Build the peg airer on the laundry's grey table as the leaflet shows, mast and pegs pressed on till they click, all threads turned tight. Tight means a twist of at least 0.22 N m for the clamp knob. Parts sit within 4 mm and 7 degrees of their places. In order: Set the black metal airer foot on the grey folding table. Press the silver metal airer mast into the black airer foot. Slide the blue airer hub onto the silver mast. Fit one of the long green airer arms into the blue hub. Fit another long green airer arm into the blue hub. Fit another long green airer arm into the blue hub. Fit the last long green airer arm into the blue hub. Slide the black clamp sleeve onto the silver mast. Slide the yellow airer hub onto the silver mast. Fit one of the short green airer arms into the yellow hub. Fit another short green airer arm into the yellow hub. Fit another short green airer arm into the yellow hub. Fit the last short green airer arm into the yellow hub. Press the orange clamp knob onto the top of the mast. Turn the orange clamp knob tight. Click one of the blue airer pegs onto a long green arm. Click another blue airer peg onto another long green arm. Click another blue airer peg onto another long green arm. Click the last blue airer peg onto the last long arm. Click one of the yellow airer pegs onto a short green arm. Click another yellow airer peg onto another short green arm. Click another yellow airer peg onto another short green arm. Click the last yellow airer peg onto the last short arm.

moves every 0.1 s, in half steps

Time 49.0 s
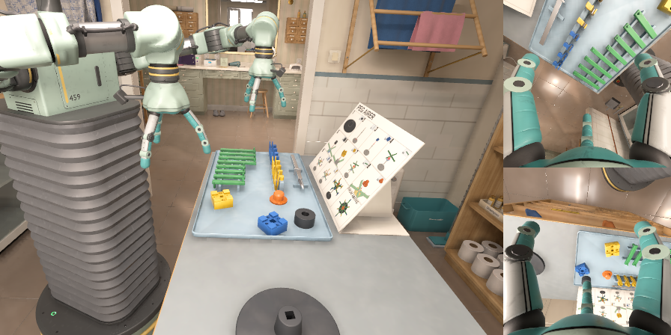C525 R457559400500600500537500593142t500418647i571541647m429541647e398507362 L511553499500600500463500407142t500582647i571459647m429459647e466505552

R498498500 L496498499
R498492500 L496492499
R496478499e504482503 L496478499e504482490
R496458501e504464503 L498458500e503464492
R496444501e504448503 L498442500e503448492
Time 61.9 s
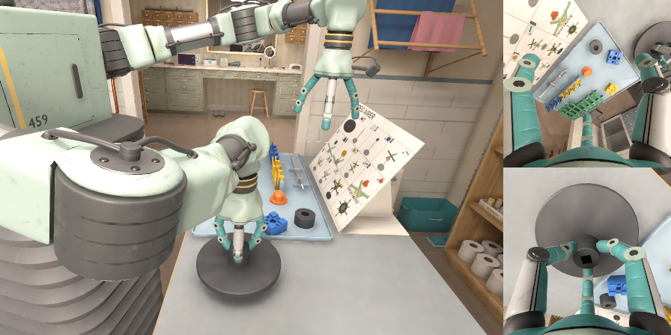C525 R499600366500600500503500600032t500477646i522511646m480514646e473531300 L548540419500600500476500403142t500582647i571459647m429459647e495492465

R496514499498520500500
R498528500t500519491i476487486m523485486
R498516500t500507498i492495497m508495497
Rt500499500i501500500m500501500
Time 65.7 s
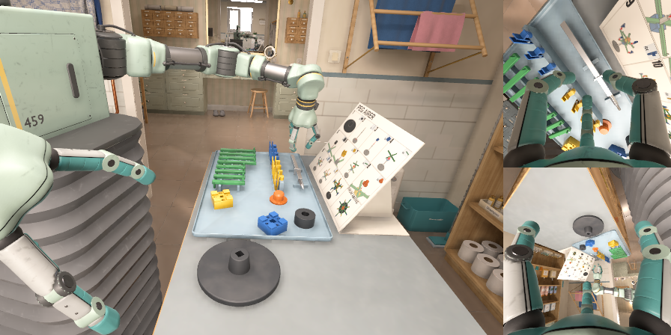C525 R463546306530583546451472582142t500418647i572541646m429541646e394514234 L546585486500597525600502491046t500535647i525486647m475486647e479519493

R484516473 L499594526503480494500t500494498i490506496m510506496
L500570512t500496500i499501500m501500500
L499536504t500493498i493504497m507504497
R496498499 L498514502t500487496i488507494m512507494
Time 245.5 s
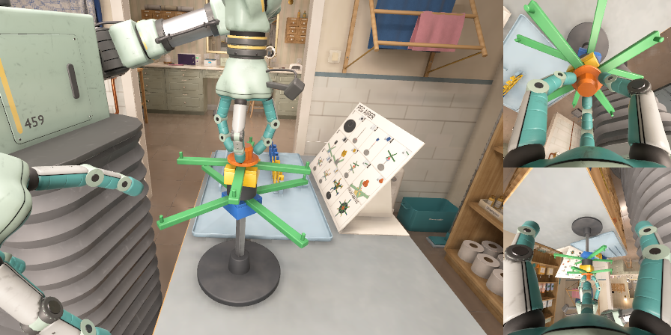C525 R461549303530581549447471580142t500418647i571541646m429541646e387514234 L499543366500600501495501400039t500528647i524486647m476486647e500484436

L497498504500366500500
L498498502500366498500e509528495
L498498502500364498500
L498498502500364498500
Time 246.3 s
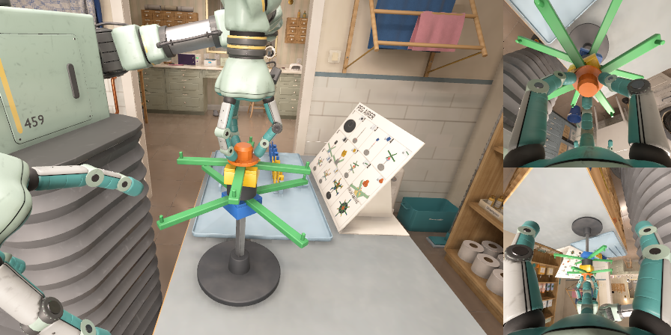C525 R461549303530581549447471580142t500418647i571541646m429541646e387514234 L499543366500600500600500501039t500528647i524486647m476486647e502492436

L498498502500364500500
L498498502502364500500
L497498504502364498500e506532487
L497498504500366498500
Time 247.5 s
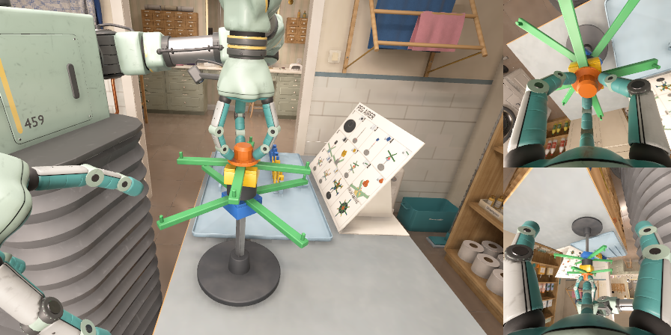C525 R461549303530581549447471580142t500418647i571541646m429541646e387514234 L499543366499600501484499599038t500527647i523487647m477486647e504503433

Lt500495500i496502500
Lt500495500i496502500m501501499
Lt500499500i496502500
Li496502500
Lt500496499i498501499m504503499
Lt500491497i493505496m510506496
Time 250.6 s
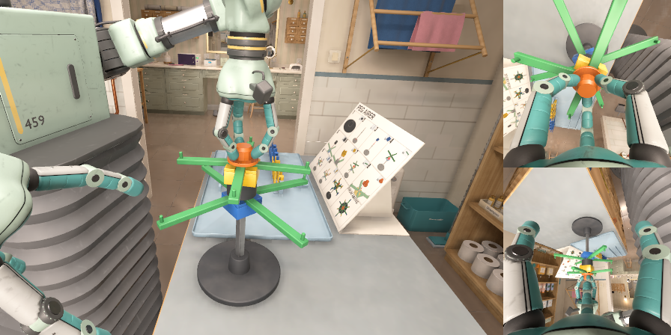C525 R461549303530581549447471580142t500418647i571541646m429541646e387514234 L499543365500600501423501436027t500521647i518490646m481489647e498481436

L497498506500634502500
L497498506500634502500i484510491
L497496506500634500500
L497496504500636500500
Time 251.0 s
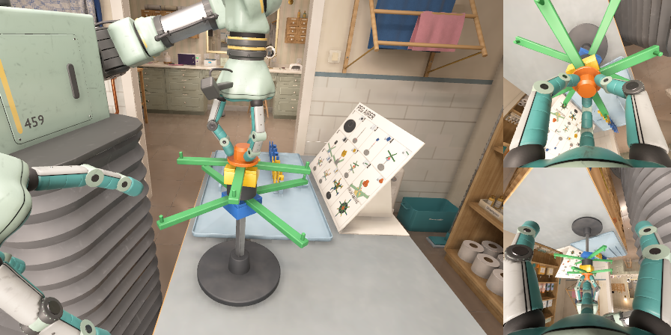C525 R461549303530581549447471580142t500418647i571541646m429541646e387514234 L499544366500600500400500502027t500521647i518490646m481489647e498479436

L497498504500636500500
L497498504500612502500
L497496504500568500500
hold
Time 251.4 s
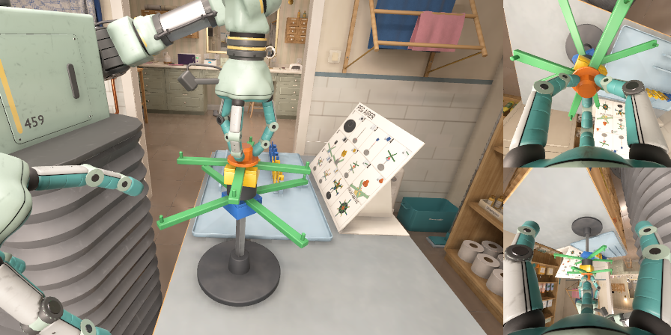C525 R461549303530582549447471580142t500418647i571541646m429541646e387514234 L499544366500600500430499571027t500521647i518490646m480489647e497477436

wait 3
Lt500493497i492505496m509505496
Lt500501500i499500500m501500500
Lt500502500i501499500m499499500
Lt500503500i502499500m498499500
L499498504t500503500i503499500m497499500
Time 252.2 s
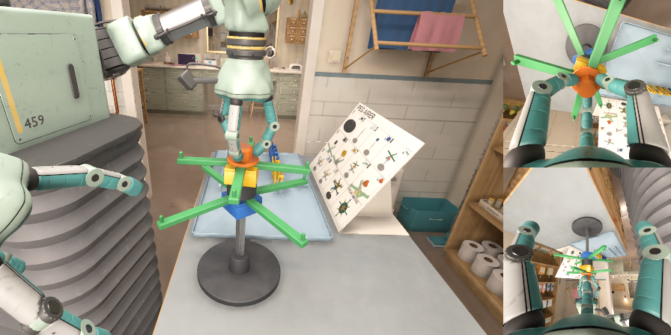C525 R461549303530581549447471580142t500418647i571541646m429541646e387514234 L499543366500600501432499574032t500524647i519488647m479487647e497477436

Lt500504500i505498500m496498500
Li504498500m498499500
hold
hold
hold
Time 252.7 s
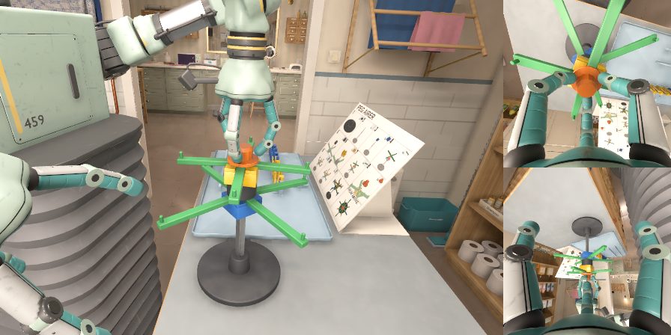C525 R461549303530581549447471580142t500418647i571541646m429541646e387514234 L499543366500600501432499574039t500528647i524486647m476486647e497477436

L498498502500476500500
L498498502500434500500
L498498502500394500500
L497498504500374500500
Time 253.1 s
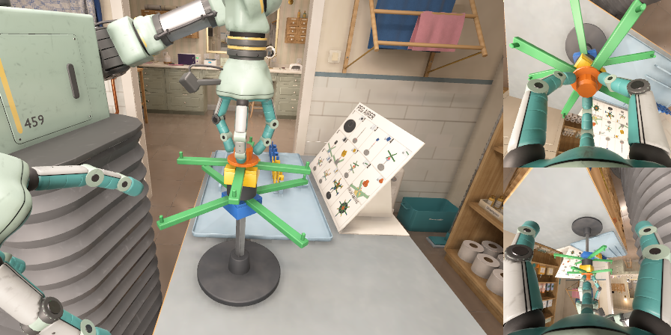C525 R461549303530581549447471580142t500418647i571541646m429541646e387514234 L499543366500600501418499557040t500528647i524486647m476486647e497478435

L497498504500366500500
L497498504500366498500
L497498504500366498500
L497498504500366498500
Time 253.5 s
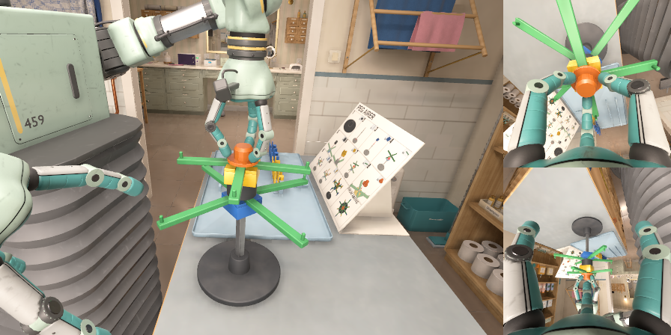C525 R461549303530582549447471580142t500418647i571541646m429541646e387514234 L499544366500600501404500471040t500528647i524486647m476486647e498480436

L498498502500364498500
L500498502500364500500
L500498502500364500500e508524499
L497498504500366500500
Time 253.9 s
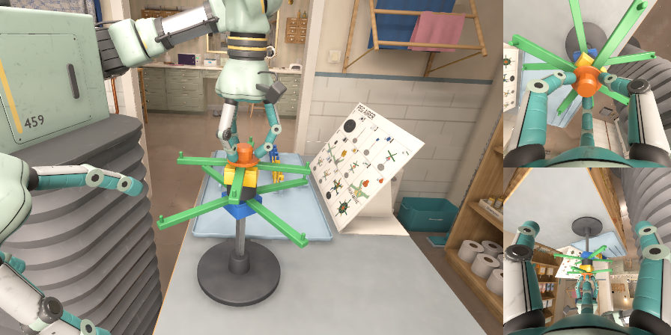C525 R461549303530581549447471580142t500418647i571541646m429541646e387514234 L499544366499600501456500410040t500528647i524486647m476486647e499482436

L497496504500366498500
L497498504500366498500
L497498504500364498500
L497498504500364498500
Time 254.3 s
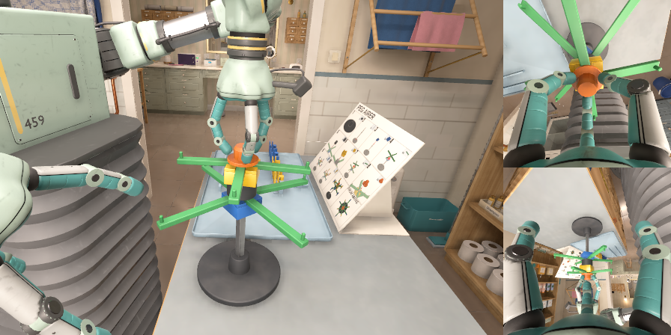C525 R461549303530582549447471580142t500418647i571541646m429541646e387514234 L499543366500600501525501403040t500528647i524486647m476486647e500486436

L498498502500364500500
L498498502500366500500e509530493
L498498502500366500500
L499498504500366498500
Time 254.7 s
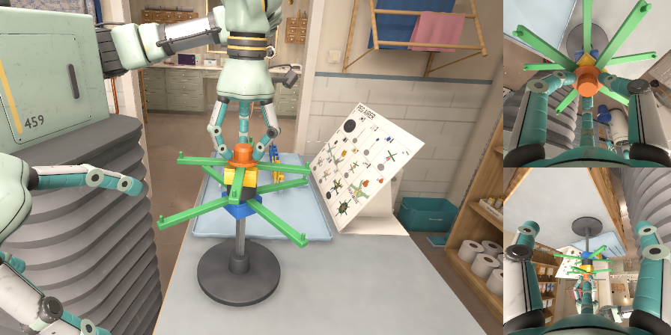C525 R461549303530581549447471580142t500418647i571541646m429541646e387514234 L499543366499600500592501460040t500528647i524486647m476486647e501490436

L499498504502364498500
L498498502500364500500
L498498502500366500500
L498498502500366500500
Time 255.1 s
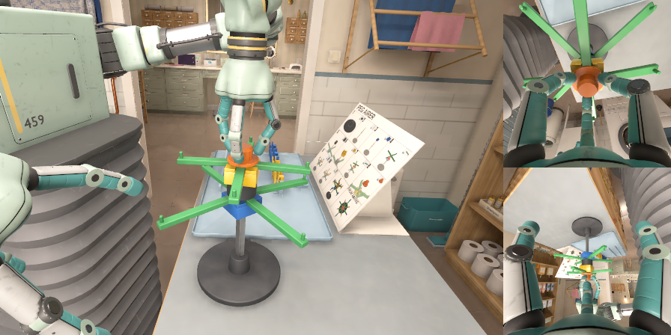C525 R461549303530581549447471580142t500418647i571541646m429541646e387514234 L499544366500600500592500540040t500528647i524486647m476486647e502494435

L497496504500366500500
L497498504500364500500
L497498504500364498500e506536489
L498498502502366498500
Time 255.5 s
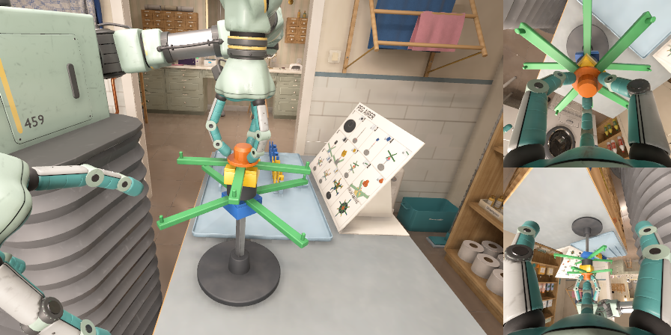C525 R461549303530582549447471580142t500418647i571541646m429541646e387514234 L499543366499600500544500590040t500528647i524486647m476486647e503499434

L498498502500390500500
L498498502500432500500
hold
hold
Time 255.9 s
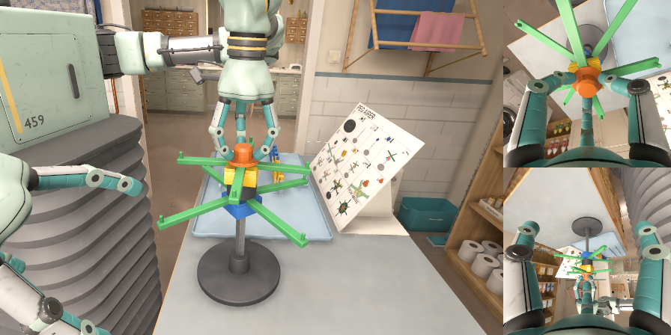C525 R461549303530581549447471580142t500418647i571541646m429541646e387514234 L499543366500600501485499599040t500528647i524486647m476486647e504503433

Lt500494500i496503500m505503500
hold
Lt500494500i496503500m505503500
Lt500494500i495502500m506503500
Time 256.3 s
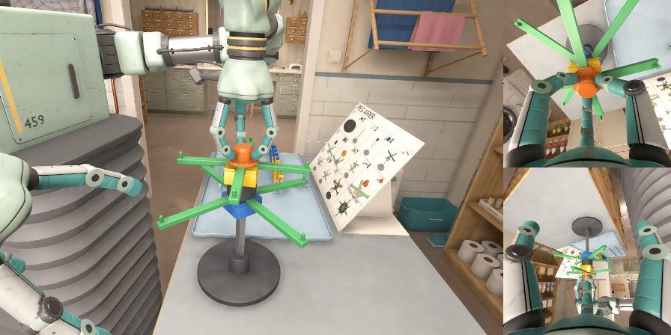C525 R461549303530581549447471580142t500418647i571541646m429541646e387514234 L499543366500600501485499599032t500523647i521488647m479488647e504503433

Lt500499499i495502500m501501499
Lt500500499i495502500
Lt500493497i494503497m509505496
Lt500488495i489506494m515508493
Lt500488496i489506494
Lm515508494
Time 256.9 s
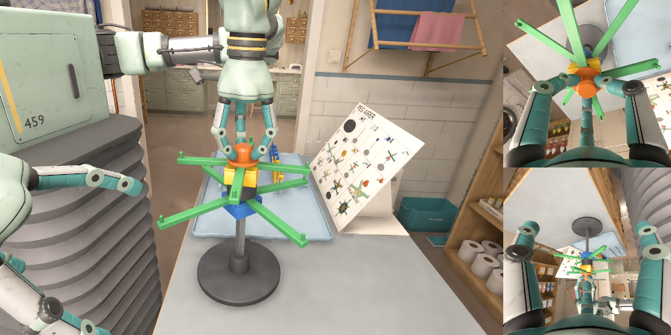C525 R461549303530582549447471580142t500418647i571541646m429541646e387514234 L499544366500600501485499599027t500521647i518490646m480489647e504503433

L499496504500524500500
L500496502500568500500
L500498502500608500500
L498498502498628500500
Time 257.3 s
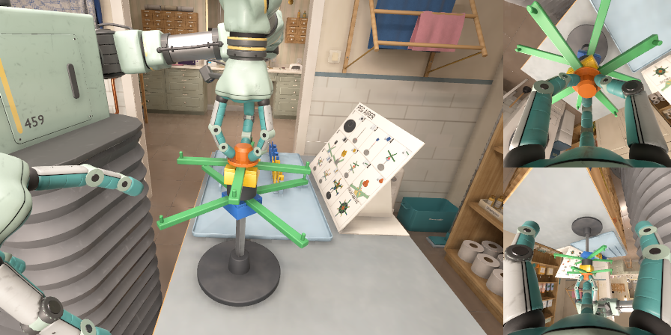C525 R461549303530581549447471580142t500418647i571541646m429541646e387514234 L499544366500600501527499596027t500521647i518490647m481489647e504501434

L498498502498634502500
L498498502500634502500m513509493
L498498502500634502500t500489495i488506494m514509493
L498498502500636500500
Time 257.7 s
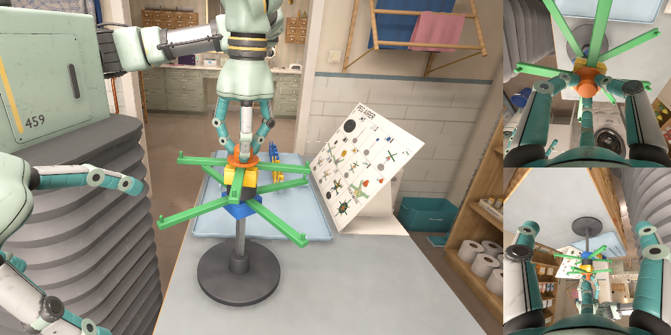C525 R461549303530582549447471580142t500418647i571541646m429541646e387514234 L499544366500600501588500548027t500521647i518490646m481489647e503495435

L498498502500636500500t500487495i486507493m516510492
L496498501500636500500t500486494i485508492m517511491e496480501
L496498501500636502500i484509491m518511490
L496498501500636502500t500485494
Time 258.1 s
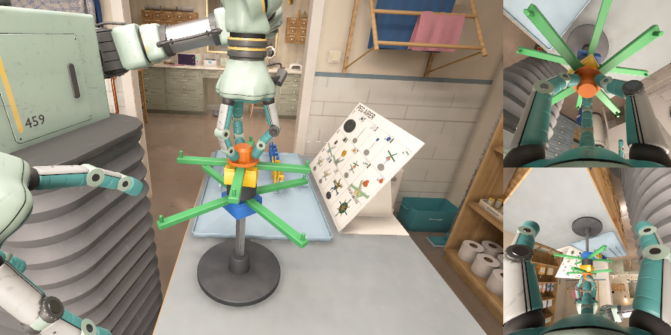C525 R461549303530582549447471580142t500418647i571541646m429541646e387514234 L499544366500600501598500478026t500521647i518491646m481489647e502490435

L496498501500634502500m518511491
L495496503500634502500
L495496503500636502500
L495498503500636502500
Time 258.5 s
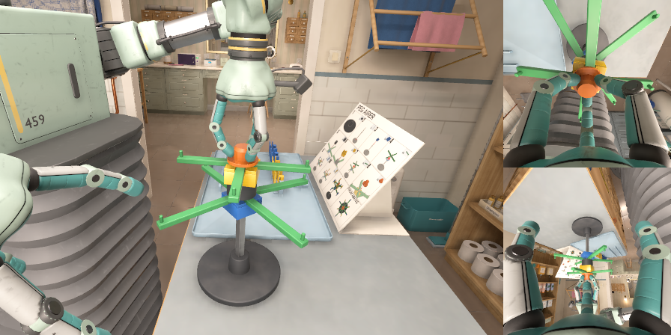C525 R461549303530582549447471580142t500418647i571541646m429541646e387514234 L500544366500600501542501409026t500521647i518491646m481489647e500486436

L495498503500636502500
L493498503500636502500
L495498505500636502500
L495498505500634502500
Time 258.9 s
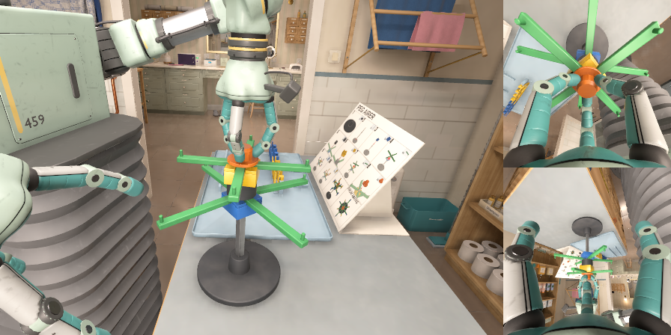C525 R461549303530581549447471580142t500418647i571541646m429541646e387514234 L499544365500600501463501407026t500521647i518490646m481489647e499483436

L495498505500634500500
L495498505500634500500
L495498505500636502500
L497498506500636502500t500486494i483508491m517513490
